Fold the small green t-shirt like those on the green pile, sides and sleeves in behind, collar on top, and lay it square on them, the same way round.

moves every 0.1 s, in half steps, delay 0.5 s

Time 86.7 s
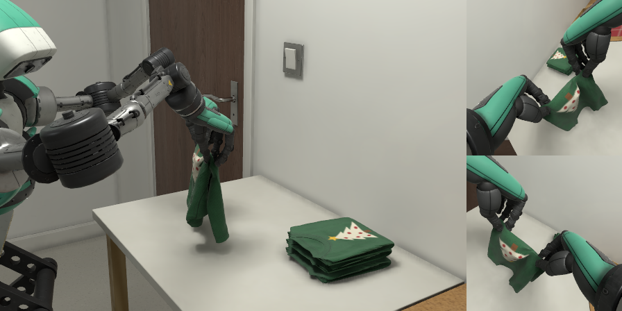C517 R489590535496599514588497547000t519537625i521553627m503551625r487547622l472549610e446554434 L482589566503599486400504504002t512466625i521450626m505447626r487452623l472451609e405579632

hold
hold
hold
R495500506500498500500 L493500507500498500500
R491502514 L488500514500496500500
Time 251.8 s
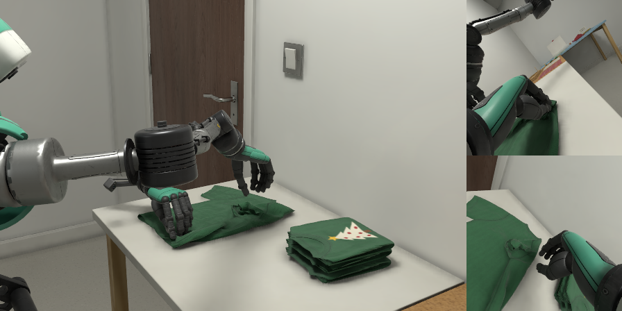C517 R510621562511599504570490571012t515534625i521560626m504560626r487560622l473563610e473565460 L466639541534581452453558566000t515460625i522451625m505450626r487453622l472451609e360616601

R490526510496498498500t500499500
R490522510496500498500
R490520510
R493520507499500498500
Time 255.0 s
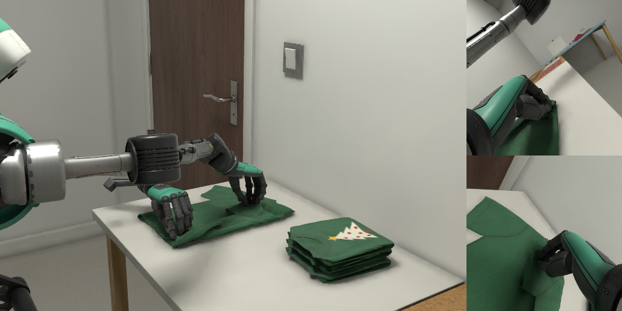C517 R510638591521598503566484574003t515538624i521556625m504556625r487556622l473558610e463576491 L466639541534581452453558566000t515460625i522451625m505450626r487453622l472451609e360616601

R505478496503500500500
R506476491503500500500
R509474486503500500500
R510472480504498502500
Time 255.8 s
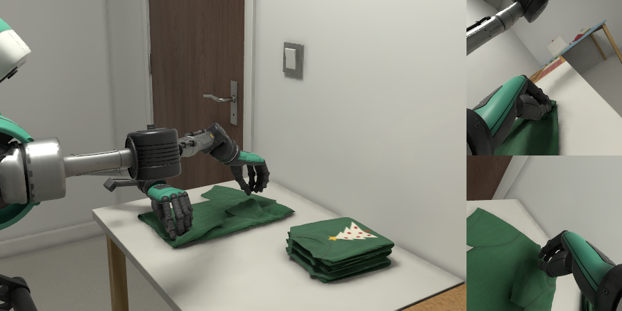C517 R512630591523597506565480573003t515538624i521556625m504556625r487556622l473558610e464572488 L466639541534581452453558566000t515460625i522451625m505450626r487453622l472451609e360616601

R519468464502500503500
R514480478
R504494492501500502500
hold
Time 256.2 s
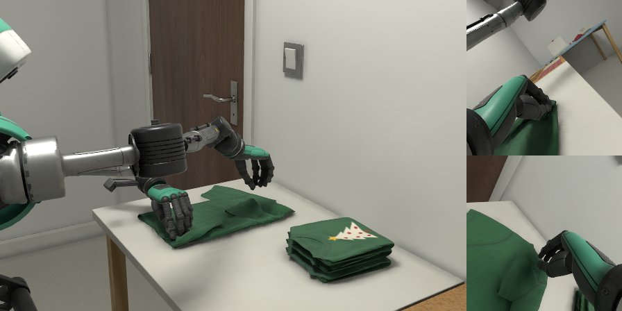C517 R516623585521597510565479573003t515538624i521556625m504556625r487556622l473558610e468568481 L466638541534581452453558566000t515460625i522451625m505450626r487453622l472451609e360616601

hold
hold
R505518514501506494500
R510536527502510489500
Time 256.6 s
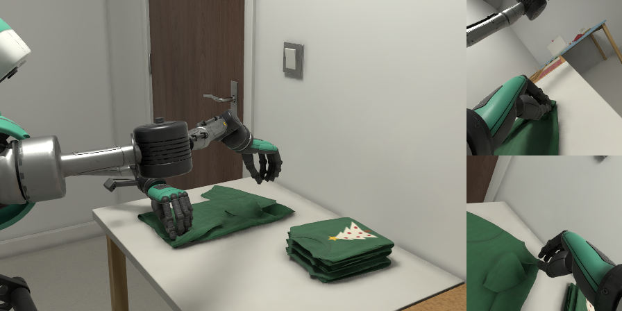C517 R519618580520597511565479573003t515538624i521556625m504556625r487556622l473558610e470567476 L466639541534581452453558566000t515460625i522451625m505450626r487453622l472451609e360616601

R512544533501510487500
R512540531501508487500
R510536525501508487500
R507534520500508490500
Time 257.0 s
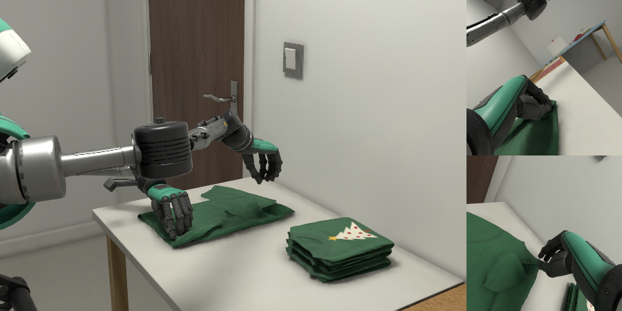C517 R519620581521597511566477571003t515538624i521556625m504556625r487556622l473558610e469568477 L466638541534581452453558566000t515460625i522451625m505450626r487453622l472451609e360616601

R507530517500506493500
R506530515500504493500
R504526509501504494500
R502524506
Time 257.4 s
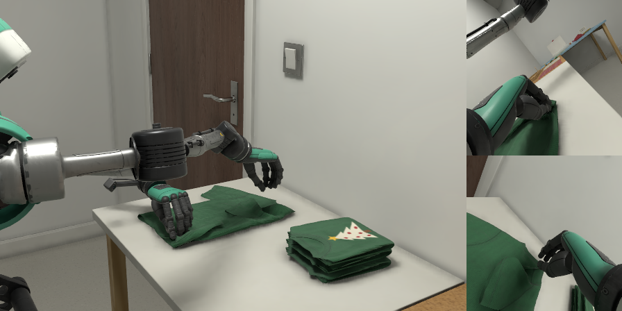C517 R522628587529595510568472567003t515538624i521556625m504556625r487556622l473558610e465574486 L466639541534581452453558566000t515460625i522451625m505450626r487453622l472451609e360616601

R503518500
R500518500
R502514496e498500504
R502510496e500498500
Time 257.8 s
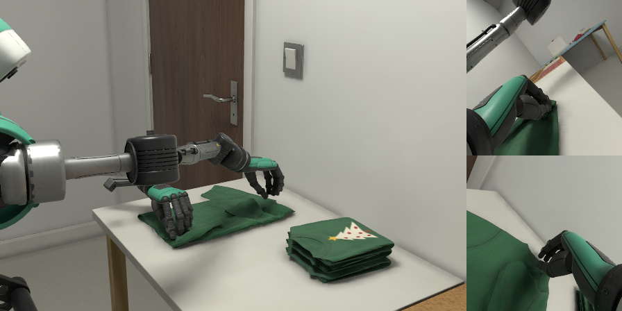C517 R523635591535593508570468564003t515538624i521556625m504556625r487556622l473558610e461578492 L466639541534581452453558566000t515460625i522451625m505450626r487453622l472451609e360616601

R504504492
R506502488
R509498486
R511498485
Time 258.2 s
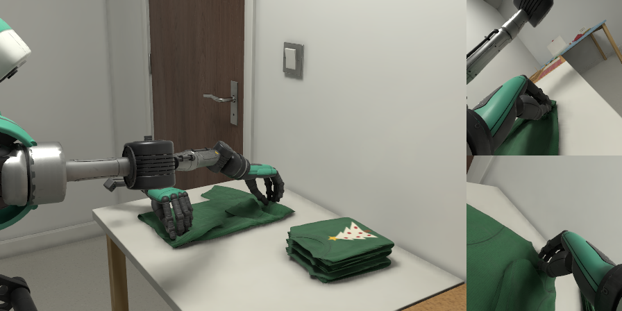C517 R524639591535593508570468564003t515538624i521556625m504556625r487556622l473558610e460580494 L466639541534581452453558566000t515460625i522451625m505450626r487453622l472451609e360616601

R513500483
R513500483
R513500483
R514498482
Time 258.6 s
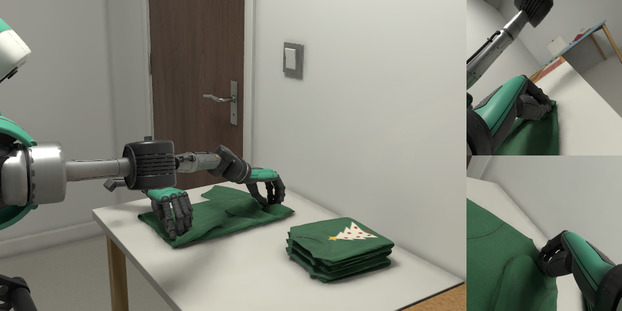C517 R525640589535593508570468564003t515538624i521556625m504556625r487556622l473558610e461580492 L466639541534581452453558566000t515460625i522451625m505450626r487453622l472451609e360616601

R514498482
R517498483
R515498484
R514498485
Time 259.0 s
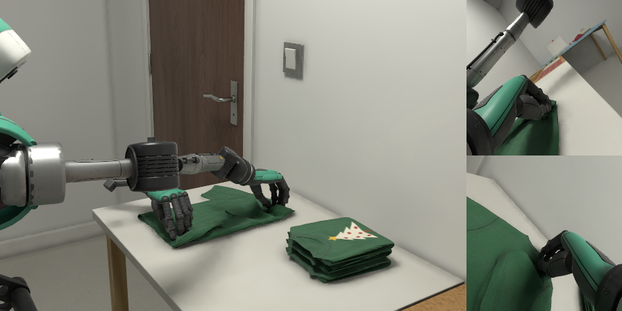C517 R528640586535593508570468564003t515538624i521556625m504556625r487556622l473558610e463580489 L466639541534581452453558566000t515460625i522451625m505450626r487453622l472451609e360616601

R511498487
R506498491
R500492497
R497482502
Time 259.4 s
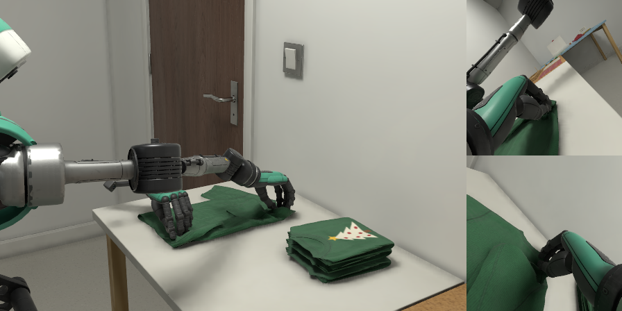C517 R531640582535593508570468564003t515538624i521556625m504556625r487556622l473558610e465580486 L466639541534581452453558566000t515460625i522451625m505450626r487453622l472451609e360616601

R495474504498502501500
R496470501e501476502
R496466498497500502500
R494466492498498504500
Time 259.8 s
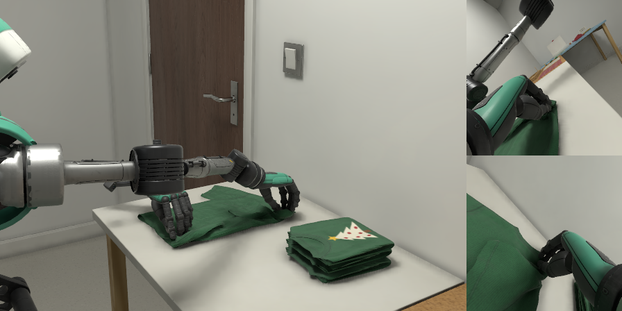C517 R533639580535593509570468564003t515538624i521556625m504556625r487556622l473558610e466579484 L466639541534581452453558566000t515460625i522451625m505450626r487453622l472451609e360616601

R493466487499498506500
R494466482502496506500
R492462476503496508500
R491462470501496509500
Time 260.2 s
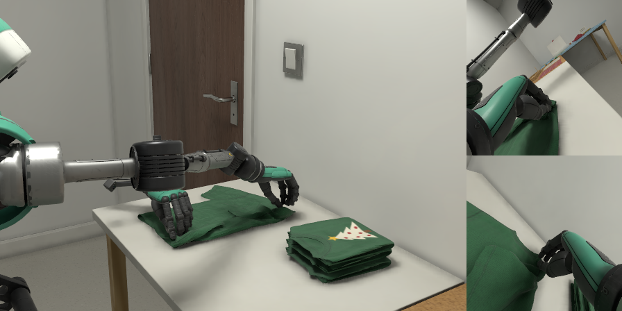C517 R532633580534594507571469564003t515538624i521556625m504556625r487556622l473558610e466575484 L466638541534581452453558566000t515460625i522451625m505450626r487453622l472451609e360616601

R489458468501494509500
R491460467503494510500
R495474479
R499490491500498503500
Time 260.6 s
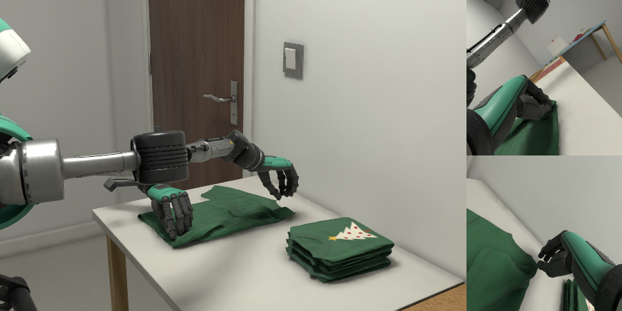C517 R531626576530595508570472565003t515538624i521556625m504556625r487556622l473558610e469571478 L466639541534581452453558566000t515460625i522451625m505450626r487453622l472451609e360616601

hold
hold
hold
hold
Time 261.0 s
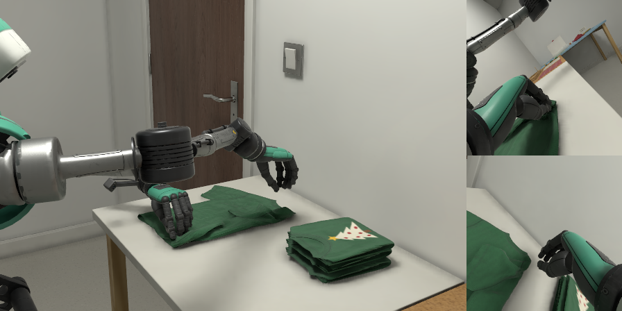C517 R529618570524596511570475567003t515538624i521556625m504556625r487556622l473558610e472567469 L466638541534581452453558566000t515460625i522451625m505450626r487453622l472451609e360616601

L497500502
R498500501 L495500506
L494500509
L494500509
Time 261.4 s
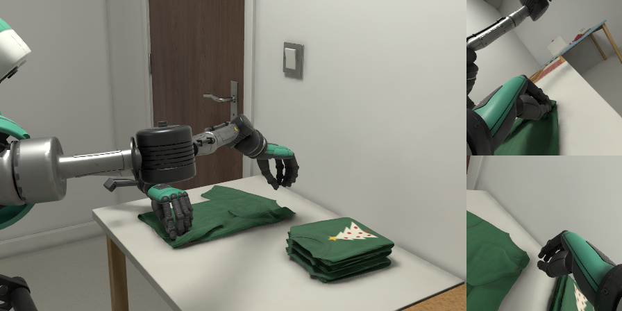C517 R529618570524597511569476568003t515538624i521556625m504556625r487556622l473558610e472567469 L466639541534581452453558566000t515460625i522451625m505450626r487453622l472451609e360616601

L496502508
L496502505
L497500502
hold
hold
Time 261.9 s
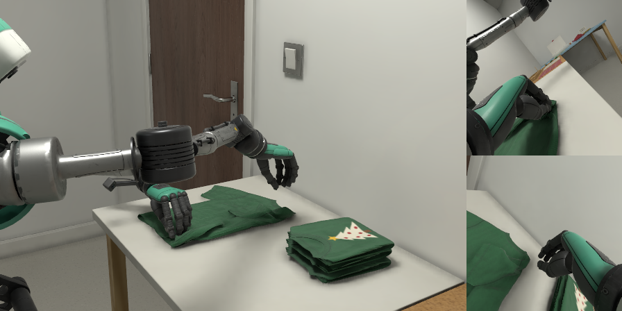C517 R529619570524597511569476568003t515538624i521556625m504556625r487556622l473558610e472567469 L465639543534581452453558566000t515460625i522451625m505450626r487453622l472451609e358616601

hold
L498498501501500502500t504467483i497517492m500510494r500498500l500498500
Lt502484493i498501499m499500497r500493500l499492501
L500498500504500502500t501505499i499489500m498488499r500484500l499486501
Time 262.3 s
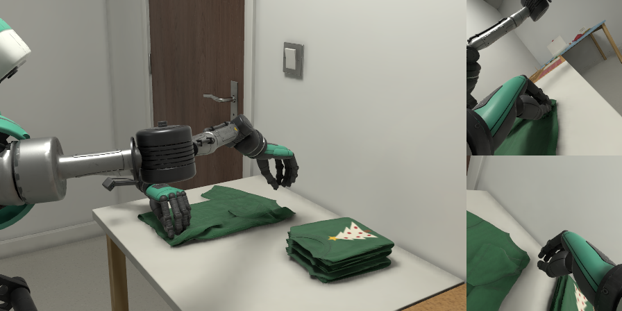C517 R529619570524597511569476568003t515538624i521556625m504556625r487556622l473558610e472567469 L464639544534581452453558566000t515460625i522451625m505450626r487453622l472451609e358616601

L500496500505500504500t500513500i500486501m498483501l500485500
L500494500506500505500t500516501i500483500m499486500r500492499
L500492500508500504500i500490500r500494500l501494499
L500494500508500504500t500504500i500497499m500499499l501496499
L502492499508500504500r500496500
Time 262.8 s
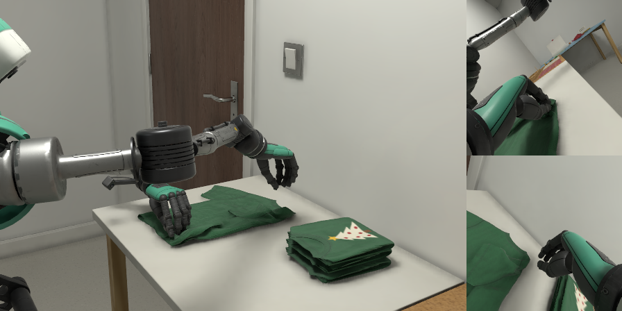C517 R529619570524597511569476568003t515538624i521556625m504556625r487556622l473558610e472567469 L464639544533582454452557567000t515459624i521446626m504446625r487446622l471444610e358615602

L500490497507500507500t500499500
L500488497509500506500i500501500
L500488497510498507500
L502486496511496509500
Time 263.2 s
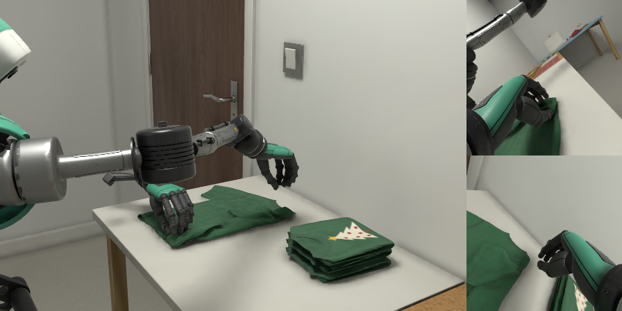C517 R529619570524597511569476568003t515538624i521556625m504556625r487556622l473558610e472567469 L464638544530586458450552570026t515474624i521432626m504433625r487435622l472433609e360613603

L501484494511496509500
L501482494511494509500
L501482494511494509500
L502482496511494509500
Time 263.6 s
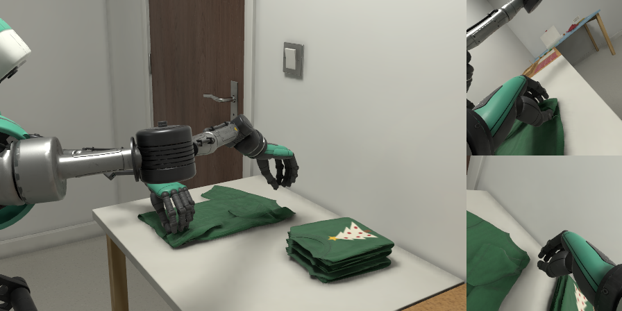C517 R529619570524597511569476568003t515538624i521556625m504556625r487556622l473558610e472567469 L464635544525590465447543573024t515473624i521434625m504433625r487433621l473431609e362609605

L502484496511492509500e517472507
L502482496510490507500e516472508
L502482496510490507500
L504482495509490509500
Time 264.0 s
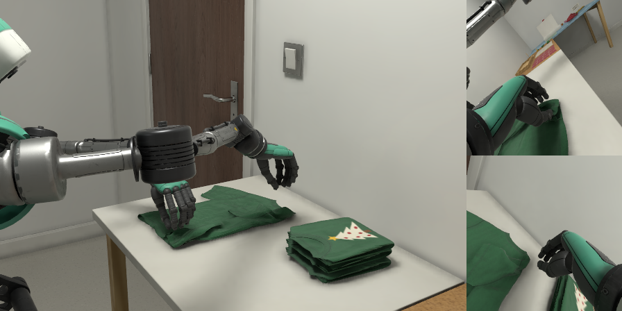C517 R529619570524597511569476568003t515538624i521556625m504556625r487556622l473558610e472567469 L464632543520594474441533574024t515473624i521434625m504433625r487433621l473431609e365604606

L505480496507486507500
L505480496507484507500
L505480496507484507500
L505480496507484507500
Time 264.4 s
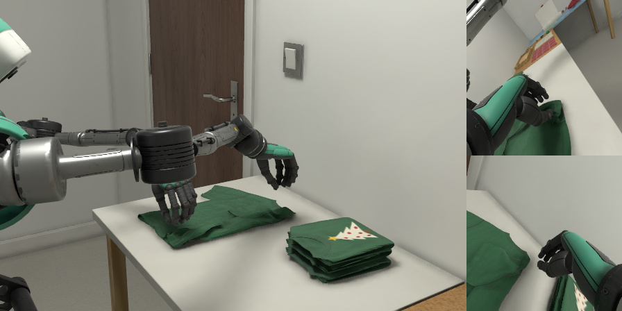C517 R528619570524597511569476568003t515538624i521556625m504556625r487556622l473558610e472567469 L465629543516597482435524572024t515473624i521434625m504433625r487433621l473431609e369599608

L505480496507482507500
L506480495506482508500
L505486496504488505500
hold
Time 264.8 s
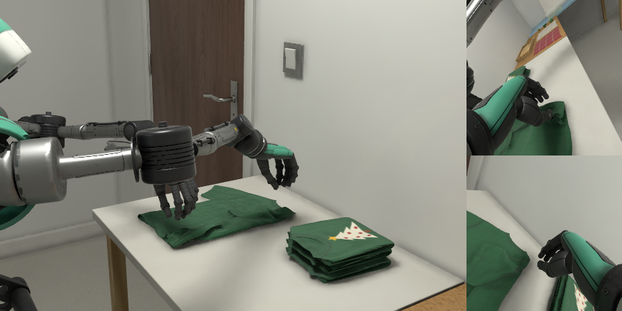C517 R529619570524597511569476568003t515538624i521556625m504556625r487556622l473558610e472567469 L466625542512599489426517565024t515473624i521434625m504433625r487433621l473431609e373595608

hold
L499506496505512506500t500503500i500497500m500498500r500498500l500497500
L500512493509522513500t500508500i500492500m500492500r500492500l500491500
L501516492511524512500t500513500i500487500m500487500r500488500l500486500
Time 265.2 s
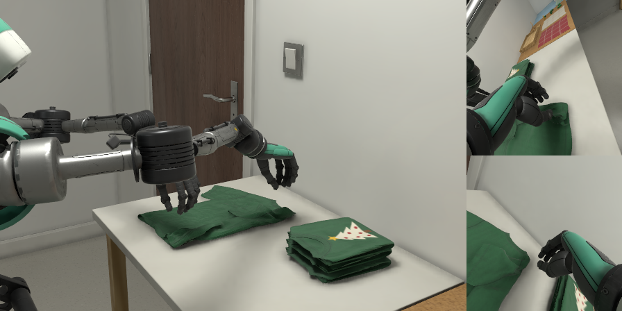C517 R529619570524597511569476568003t515538624i521556625m504556625r487556622l473558610e472567469 L467622542508599494418510557024t515473624i521434625m504433625r487433621l473431609e376591607

L500516493511524512500t500517500i500484500m500484500r500487501l500484500
L501516494510522510500t500516500i500485500m500485500r500486500l500486500
L501516494509520509500i500490500r500489500
L499516496509516509500
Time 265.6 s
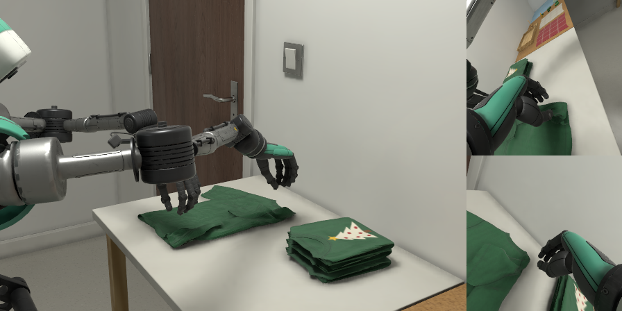C517 R528619570524597511569476568003t515538624i521556625m504556625r487556622l473558610e472567469 L467623541503600497422505563030t515476624i521431625m504431625r487430621l472428609e379591605

L499516496509514506500
L499518496508512504500
L498518497505510504500
L499518498502506503500
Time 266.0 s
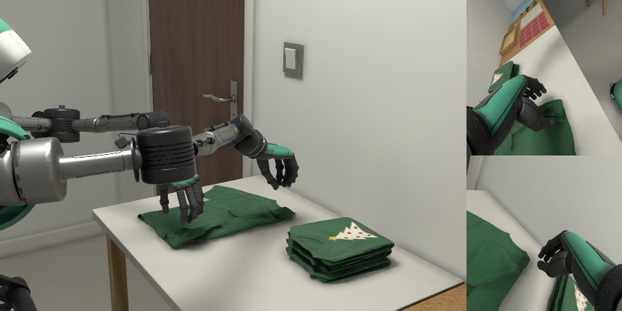C517 R529619570524597511569476568003t515538624i521556625m504556625r487556622l473558610e472567469 L467627540496600504434494575067t515494625i521412626m504412625r487413622l472409609e385590602

L499518498501504502500
L500522500e500500500
L498524501e498502501
L498520501
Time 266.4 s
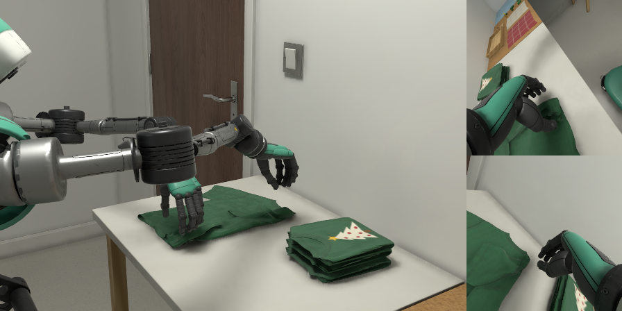C517 R529619570524597511569476568003t515538624i521556625m504556625r487556622l473558610e472567469 L466631540492599511442487580070t515496624i521411626m504411625r487411622l472409608e388590599

L497516502
L496508508
L494502512
L490498517
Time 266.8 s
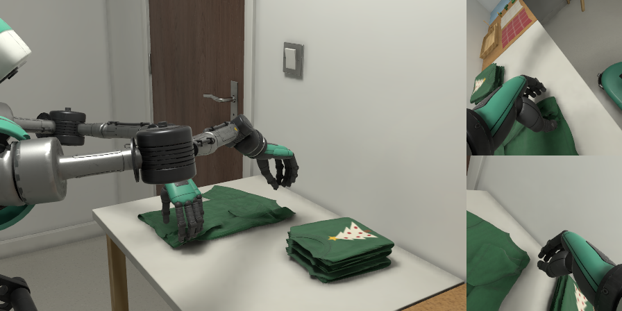C517 R529619570524597511569476568003t515538624i521556625m504556625r487556622l473558610e472567469 L466635540492599511443486581070t515496624i521411626m504411625r487411622l472409608e388591599

L486498522
L484498526
L482498530
L482498530
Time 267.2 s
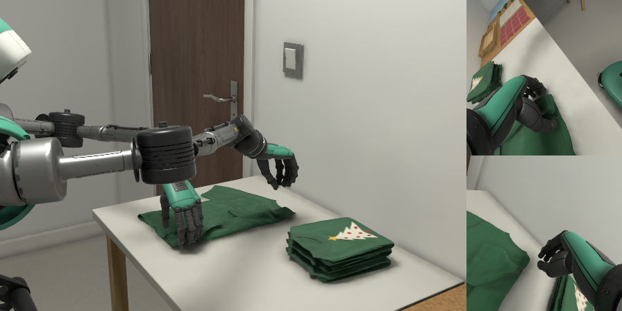C517 R529619570524597511569476568003t515538624i521556625m504556625r487556622l473558610e472567469 L465637542492599511443486581070t515496624i521411626m504411625r487411622l472409608e387592600

L484498529
L484500529
L483500527
L483500527500500500500
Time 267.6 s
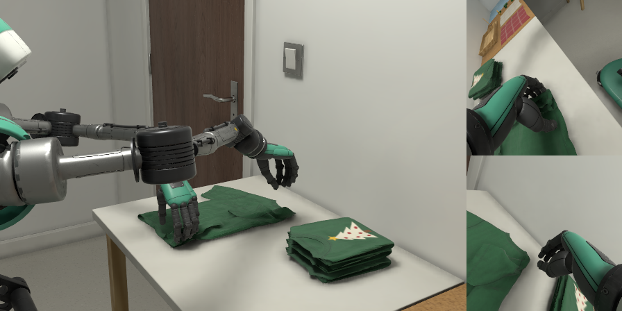C517 R529619570524597511569476568003t515538624i521556625m504556625r487556622l473558610e472567469 L462637547492599511443486581070t515496624i521411626m504411625r487411622l472409608e382592603

L484500529
L484500529499500498500
L484500529
L486500525497500500500
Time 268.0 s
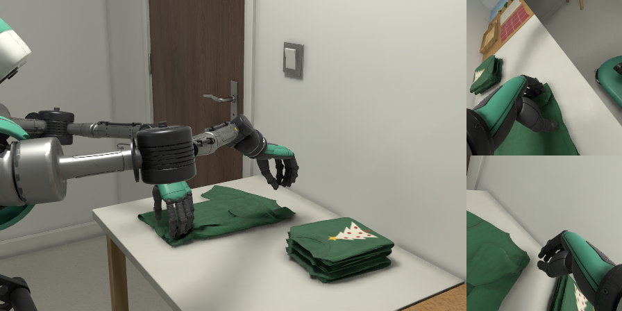C517 R529619570524597511569476568003t515538624i521556625m504556625r487556622l473558610e472567469 L459637553492599511443486581070t515496624i521411626m504411625r487411622l472409608e377592606

L488500521496500498500
L490496517
L491492514499498498500
L491488511497498500500e486490508
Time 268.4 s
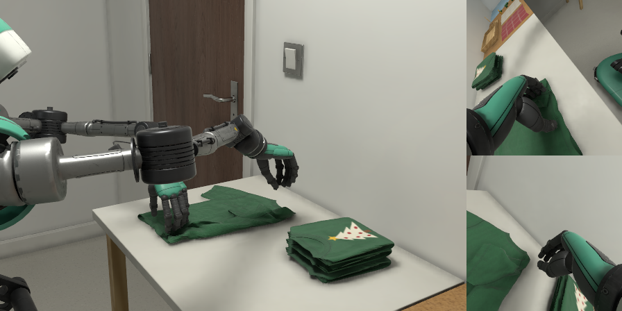C517 R529619570524597511569476568003t515538624i521556625m504556625r487556622l473558610e472567469 L455637560493599510443488581070t515496624i521411626m504411625r487410622l472409608e371592609

L493486510497496500500
L495482511498496497500
L494480509498496497500
L494480509496496498500
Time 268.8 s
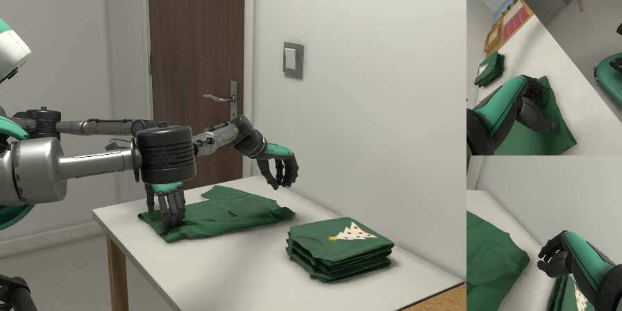C517 R529619570524597511569476568003t515538624i521556625m504556625r487556622l473558610e472567469 L453636563494600508442490581070t515496624i521411626m504411625r487410622l472409608e367592611

L494480509496496498500
L495478511496496498500
L495476511495496496500
L497476510495496496500
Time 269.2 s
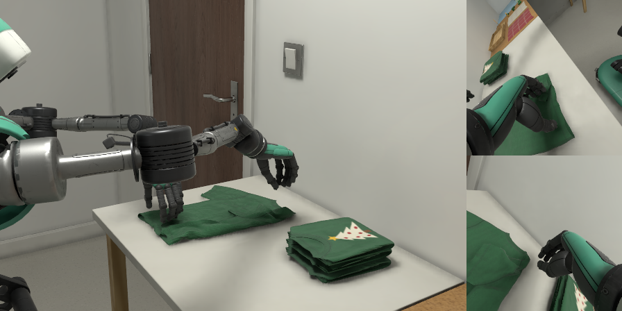C517 R529619570524597511569476568003t515538624i521556625m504556625r487556622l473558610e472567469 L452633565496600506440493580070t515496624i521411626m504411625r487410622l472409608e364591612

L497476507495496496500
L499484506498496497500
L498494501
hold
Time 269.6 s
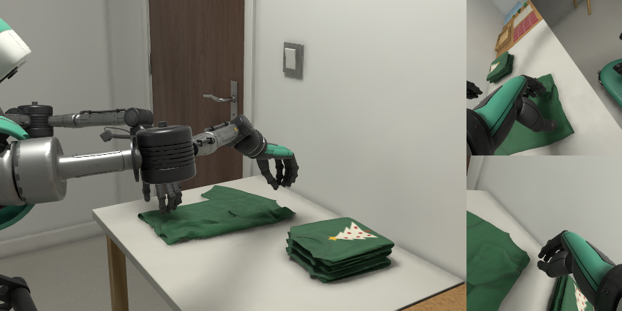C517 R529619570524597511569476568003t515538624i521556625m504556625r487556622l473558610e472567469 L451628567498600503437497578070t515496624i521411626m504411625r487410622l472409608e361590614

hold
L497512510504506505500
L493524517509510509500
L492528520510512507500
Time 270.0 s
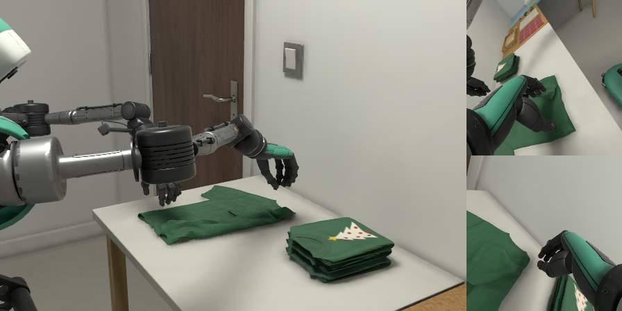C517 R529619570524597511569476568003t515538624i521556625m504556625r487556622l473558610e472567469 L450625568500600500435500576070t515496624i521411626m504411625r487410622l472409608e359589614

L493526517510512507500
L493524515509510506500
L495522514508506504500
L497522510505504504500
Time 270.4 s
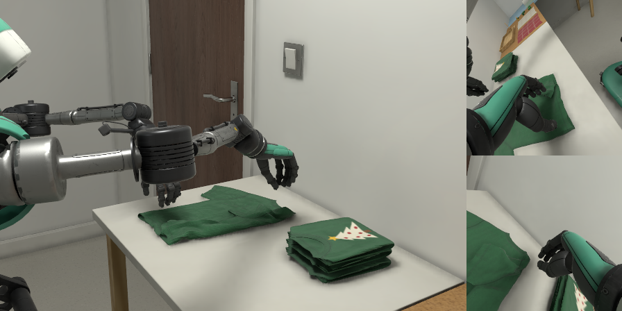C517 R529619570524597511569476568003t515538624i521556625m504556625r487556622l473558610e472567469 L450628570497600503438495579070t515496624i521411626m504411625r487410622l472409608e360589614

L498520504504504502500
L498518501
L499516498
L500514497
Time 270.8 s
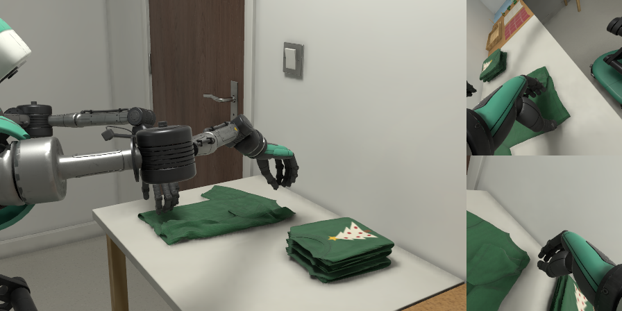C517 R529619570524597511569476568003t515538624i521556625m504556625r487556622l473558610e472567469 L448633574493599510444488582070t515496624i521411626m504411625r487410622l472409608e361590614

L502510496
L504504495e504496499
L504500492e507494500
L506498488
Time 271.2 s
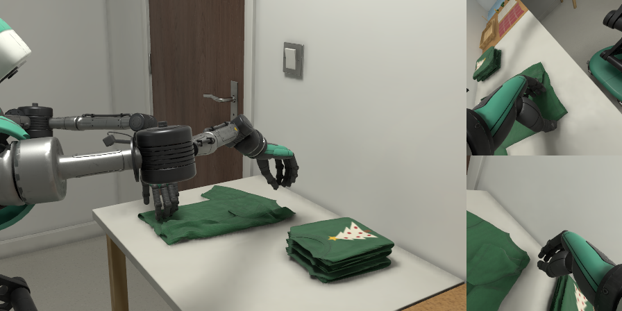C517 R529619570524597511569476568003t515538624i521556625m504556625r487556622l473558610e472567469 L448637575492599512446486583070t515496624i521411626m504411625r487410622l472409608e362591613

L509500481
L512498479
L512498476
L514498475
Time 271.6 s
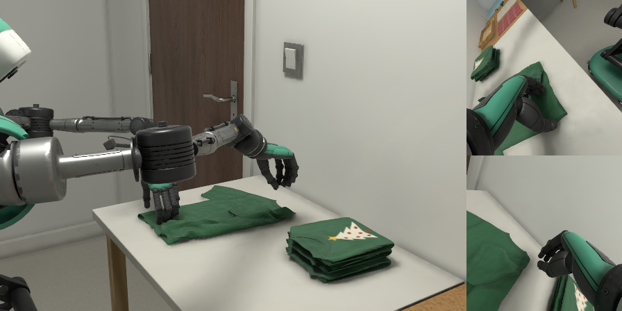C517 R529619570524597511569476568003t515538624i521556625m504556625r487556622l473558610e472567469 L449639574492599512446486583070t515496624i521411626m504411625r487410622l472409608e363591613

L514500472
L513500473
L512498476
L510498480
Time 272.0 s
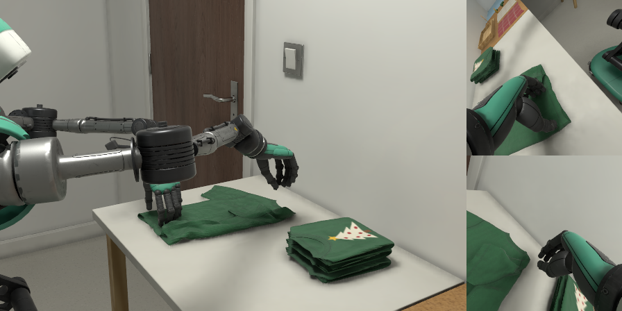C517 R529619570524597511569476568003t515538624i521556625m504556625r487556622l473558610e472567469 L451639569492599512446486583070t515496624i521411626m504411625r487410622l472409608e366591612

L510498483
L508498487
L504498492
L500492497497498500500
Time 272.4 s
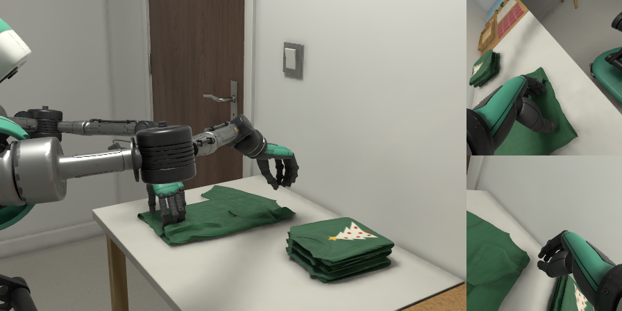C517 R529619570524597511569476568003t515538624i521556625m504556625r487556622l473558610e472567469 L454639564492599512446486583070t515496624i521411626m504411625r487410622l472409608e370592610

L497482502
L495476506496496498500
L496472508495494496500
L494472509495492496500
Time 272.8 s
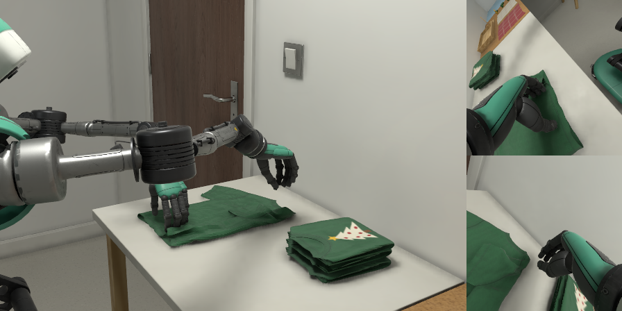C517 R529619570524597511569476568003t515538624i521556625m504556625r487556622l473558610e472567469 L456639561492599512446485583070t515496624i521411626m504411625r487410622l472409608e372592608

L493474510496492498500
L492478513498490497500e481486511
L492478513498490497500
L491478514496488498500
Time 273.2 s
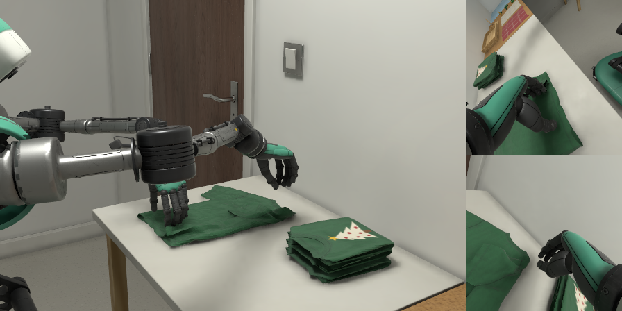C517 R529619570524597511569476568003t515538624i521556625m504556625r487556622l473558610e472567469 L455634562493599509443489581070t515496624i521411626m504411625r487410622l472409608e370591610

L489478515496486498500
L488480518496484498500
L488480518498484497500
L488480521498482497500
